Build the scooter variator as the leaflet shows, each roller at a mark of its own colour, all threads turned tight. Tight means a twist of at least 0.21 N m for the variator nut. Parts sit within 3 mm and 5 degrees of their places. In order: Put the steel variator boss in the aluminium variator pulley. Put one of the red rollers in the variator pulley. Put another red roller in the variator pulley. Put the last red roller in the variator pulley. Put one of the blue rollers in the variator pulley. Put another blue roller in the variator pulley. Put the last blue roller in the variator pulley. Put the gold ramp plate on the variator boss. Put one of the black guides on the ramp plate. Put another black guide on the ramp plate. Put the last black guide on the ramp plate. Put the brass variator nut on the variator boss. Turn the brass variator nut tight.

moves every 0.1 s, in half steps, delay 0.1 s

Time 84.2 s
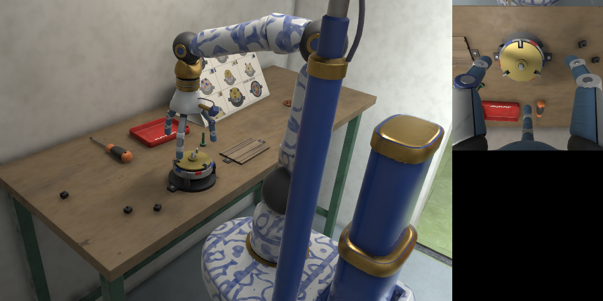C530 R481634494500600500406500466142t500422648i569540647m431540647e551555457

hold
Rt500499500
hold
R488500496500502500500t500509500i495497500m505497500
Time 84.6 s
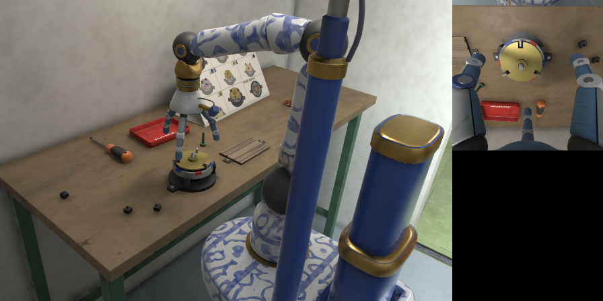C530 R481634494500600500406500466142t500418646i571541647m429541646e551555457

R471500492500506500500t500513500i490494500m510494500
R442502484500512500500t500511500i490494500m510494500
R413504474500518500500t500508500i491495500m510494500
R387506469500522500500t500506500i491495500m510494500
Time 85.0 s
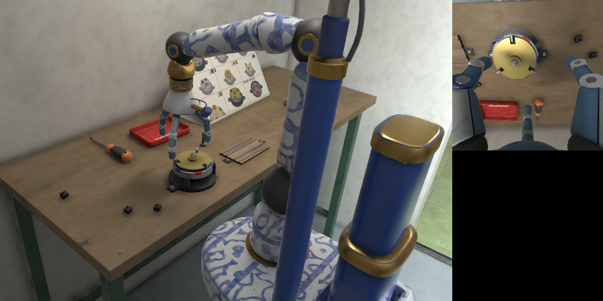C530 R473634492501600500404501472123t500430647i561535647m440535647e539554452

R376508465500524502500t500505500i491495500m510494500
R374508465500524502500t500505500i491495500m510494500
R374506465500526502500t500506500i491495500m510494500e379538456
R370506464500526502500t500507500i491495500m510494500e382548462
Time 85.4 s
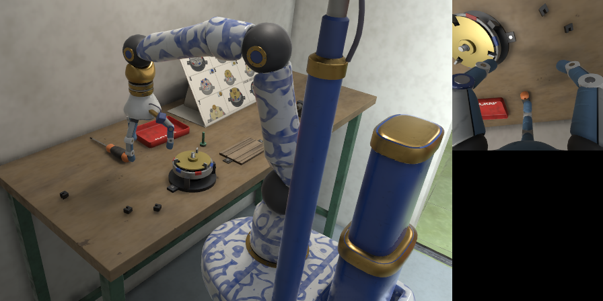C530 R448636485501600500401501489101t500438647i550529647m452528647e512559443

R370506462500524502500t500508500i490494500m510494500e389556473
R374512465500524502500t500508500i490494500m510494500e395562484
R375524467499524504500t500509500i490494500m510494500e400570493
R391548469499520504500t500508500i490494500m511494500
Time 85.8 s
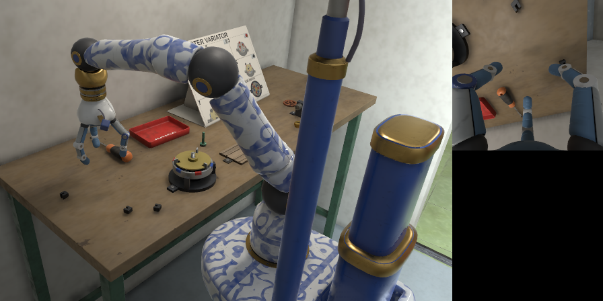C530 R421637477502600501400502507077t500447647i539522647m463521647e489573438

R416574477499514504500t500510500i489494500m511494500
R446578485500508502500t500512500i489494500m511494500
R469562494500504502500t500512500i489493500m505497500
R486538498t500513500i495497500m505497500
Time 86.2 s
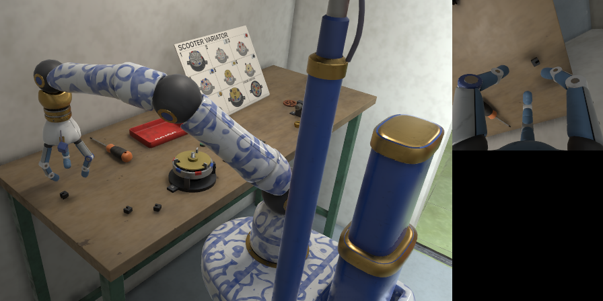C530 R405651473501600501401501516049t500461647i526515647m476514647e477584438

R496516499t500513500i495497500m504498500
Rt500502499i496498499m504498499
Rt500504498i491495497m508495497
Rt500505500i499500500m501500500
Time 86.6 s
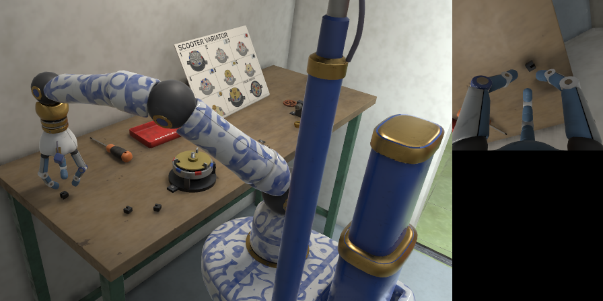C530 R404655472500600500401500516033t500471647i520511647m480512646e477584438

R496498499t500506499i496498498m504498499
R491500495t500508498i493496497m507496497
R489500494t500499500i502501500m498501500
R495500495t500499501i505503502m495503502
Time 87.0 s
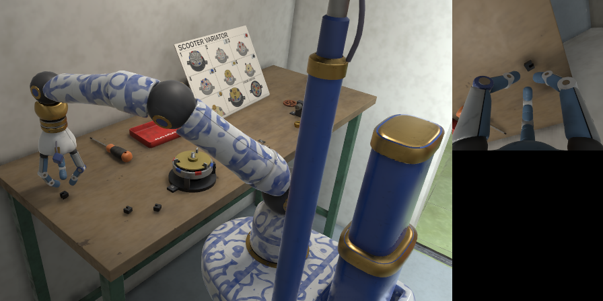C530 R403655472500600500401500516019t500479645i514508644m487508644e476585439

hold
Rt500500501
hold
R500500498500510500500
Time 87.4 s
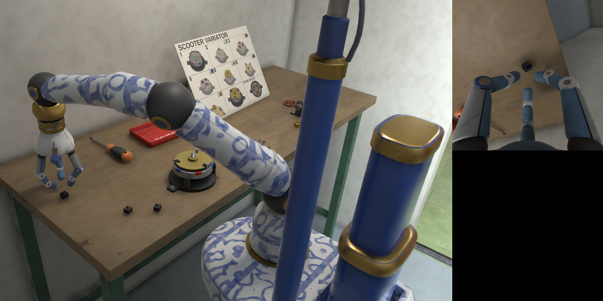C530 R402655471500600500401500516029t500477647i520511647m480512647e476585438

R501500496500524500500
R503500490500542500500
R504502486500558500500e501504478
R504506484500558500500e499506476
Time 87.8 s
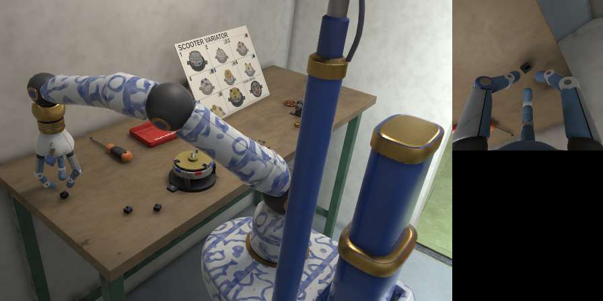C530 R403655470500600500407500537030t500477647i520512647m480512647e476585436

R503516490500542500500
R503524496500524500500
R500530498
R500526500t500506500i495497500m505497500
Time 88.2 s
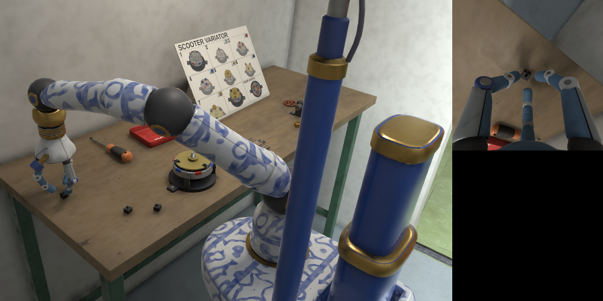C530 R403659468500600500421500561030t500477647i520512647m480512647e476587433

Rt500511500i490494500m510494500
Rt500503499i496497498m505497498
Rt500501500i499499500m502499500
Rt500503498i496498498m504498498
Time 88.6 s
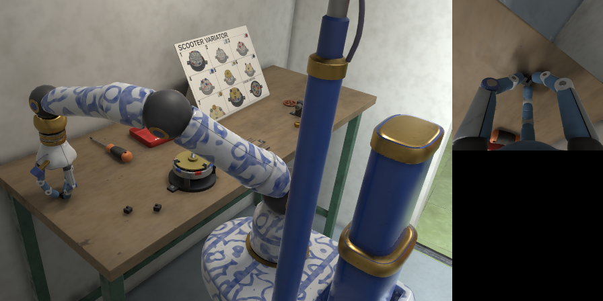C530 R403661468500600500421500561018t500483647i515508646m486508647e475587433

Rt500508498i491496497m508495497
hold
Rm508495496
hold
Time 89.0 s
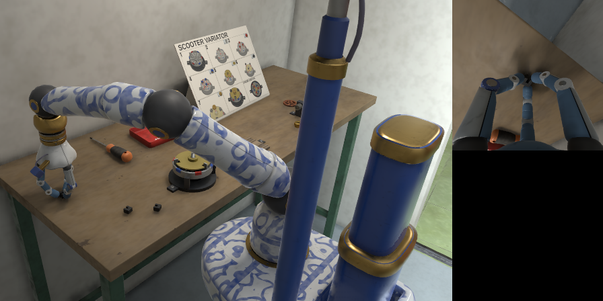C530 R403661468500600500421500561015t500485647i514508647m486508647e475587433

hold
R502478500i493496496
R506452501500502500500
R521418507500506500500
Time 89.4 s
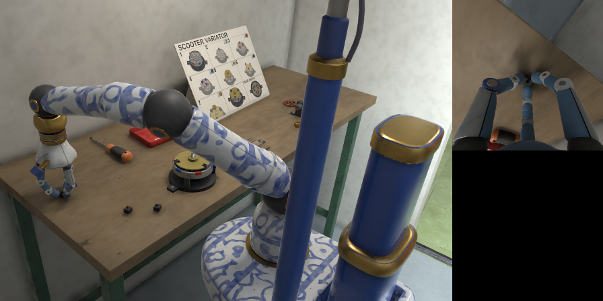C530 R404658468500600501421500561015t500485647i514508646m486508647e477585434

R541400513500510500500
R575406526500516500500e559440496
R602432534500522500500e576432490
R622462538500526498500m509497496e590432492
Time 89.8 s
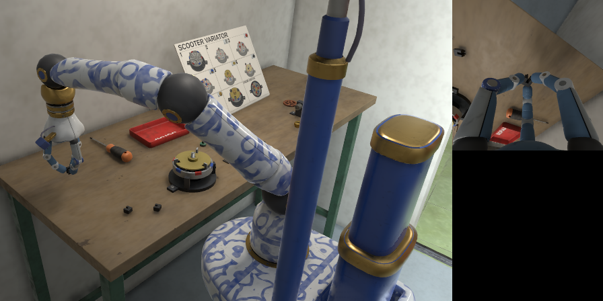C530 R415640472499600500427499568015t500485647i514508646m486508647e489573433

R631486544500530498500e595436501
R635498544500530498500e600442509
R635498544500530498500e606446520
R635496544500530498500e618452538
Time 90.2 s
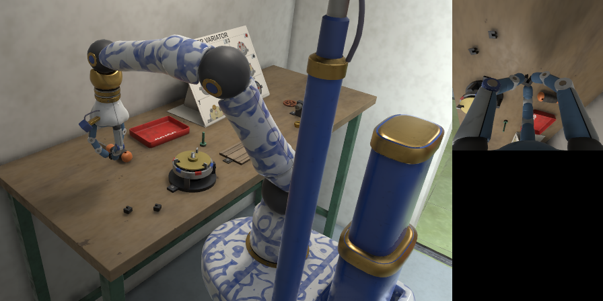C530 R442637481499600500442499581015t500486647i514508646m487509647e511560435

R634496542500530498500e643456578
R616502536499526496500e658472630
R595508531499522496500e643498640
R575510528502518498500i492497497m508495496e608512595
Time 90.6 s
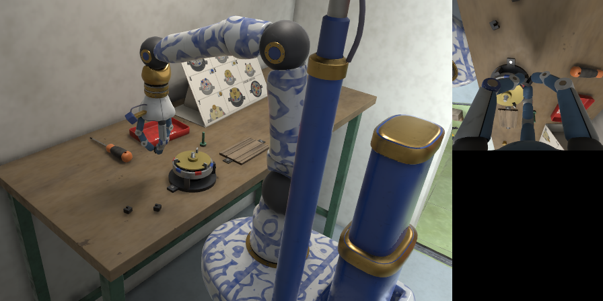C530 R467637489500600499459501591015t500486647i514508646m487509647e541555459

R548522517502514498500
R520534505
R502526500500502498500
R500508500
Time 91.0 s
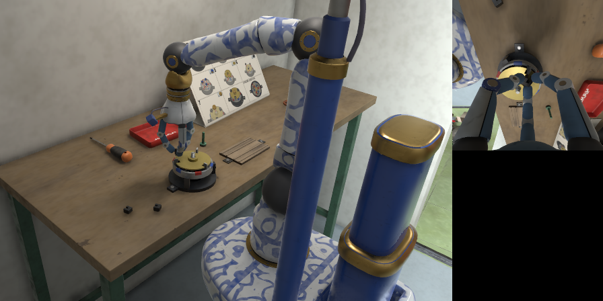C530 R475643492500600500466500594015t500486647i514508647m486508647e547555462

hold
hold
R500504500500502500500
R500510502
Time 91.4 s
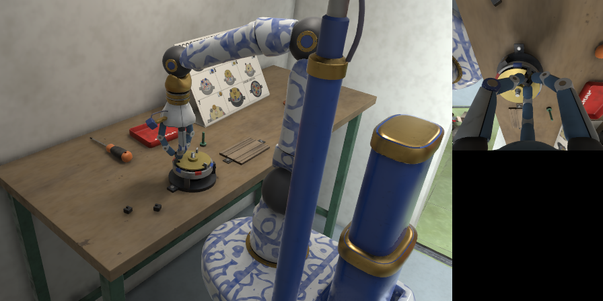C530 R475643492500600500466500594015t500486647i514508647m486508647e546555462

R500512502500502500500
R498512500
R498510500
R498510500
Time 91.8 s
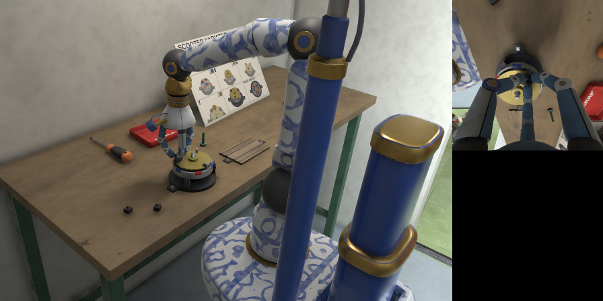C530 R475645492500600500468500595015t500486647i514508647m486508647e544555461

R498506500m508497496
hold
hold
Rt500503499i496499499m505498499
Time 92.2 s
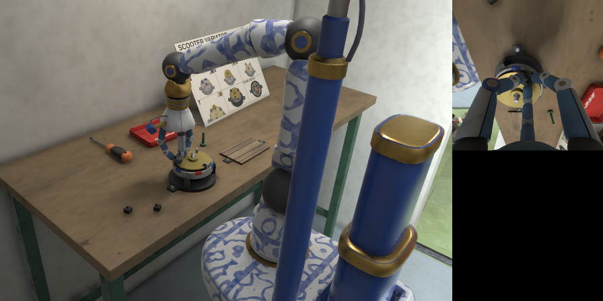C530 R475646492500600500468500595015t500486647i514508646m486508647e544555460

Rt500499500i501500500m500499500
Ri501500500m499500500
Rt500498500i502500500m499501500
Rt500498500i502501500m499501500
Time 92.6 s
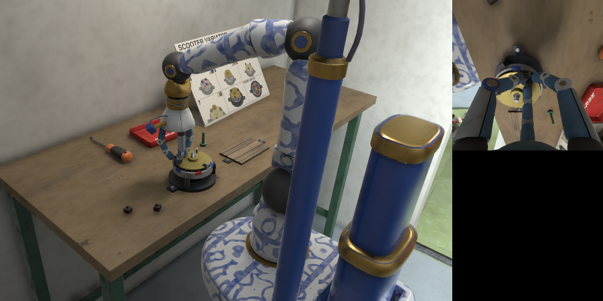C530 R475646492500600500468500595018t500484647i515509647m484509647e544555460

Rt500497500i503502500m498501500
Rt500497500m497502499
hold
Rt500498500m499501500
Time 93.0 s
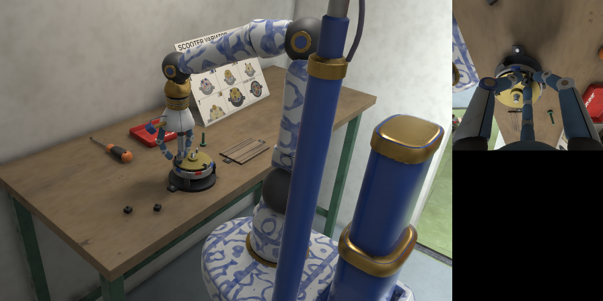C530 R475646492500600500468500595024t500481647i517510647m482510647e544555460

hold
hold
hold
R500490500
R500482500
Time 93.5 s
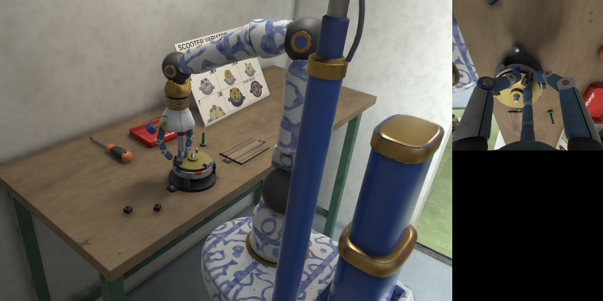C530 R475646492500600500467500595026t500479647i518510647m481511647e544555461

R500478500
R500480498
R500488498
R500496500
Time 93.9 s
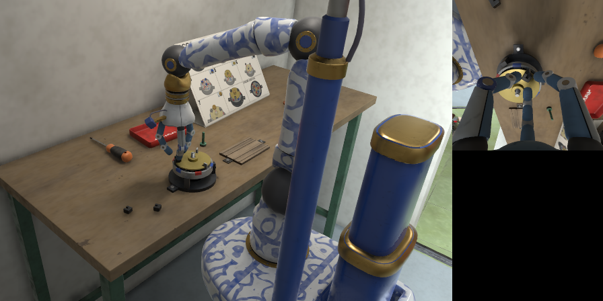C530 R475642492500600500468500595026t500479647i518510647m481511647e546555462

hold
Rt500504500i497498500m503498500
Rt500506500i495497500m505497500
Rt500506500m505497500
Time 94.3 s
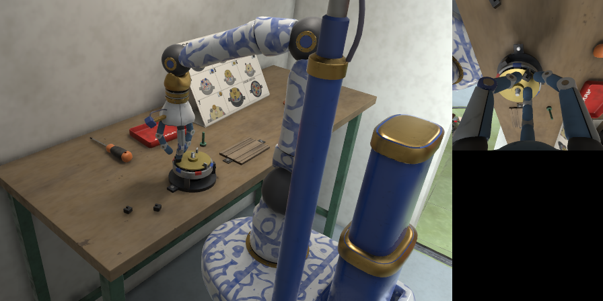C530 R475642492500600500468500595020t500483647i516509647m483510647e546555462

Rt500506500i495497500m506497500
Rt500506500i495497500m506497500
Rt500506500i495497500m506497500
Rt500506499i495497499m506496499
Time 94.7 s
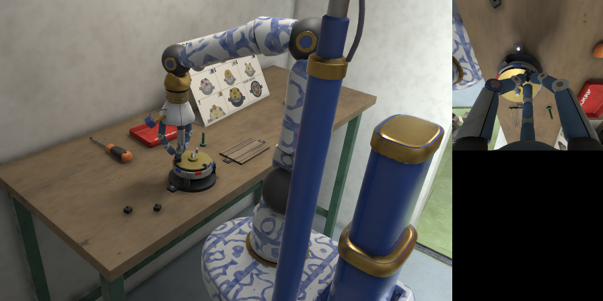C530 R475642492500600500468500595006t500490647i510506647m490506647e546555462

Rt500506499i495497499m506496499
Rt500504500i495497500
R500504500t500503498i496497497m505497497
R500506500t500505497i494496496m506496496e501502504
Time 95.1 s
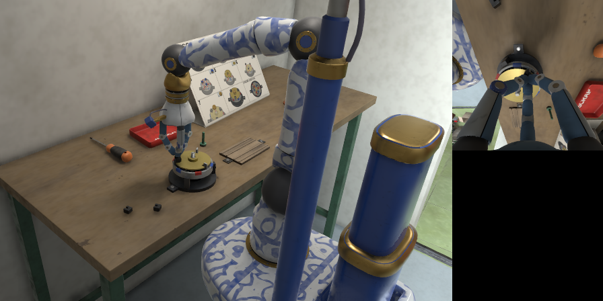C530 R475642492500600500468500595000t500493647i507504648m493504648e546555461

R500508500t500506497i494496496m507496496
R500508500
Rm506496497
R500502500t500505498
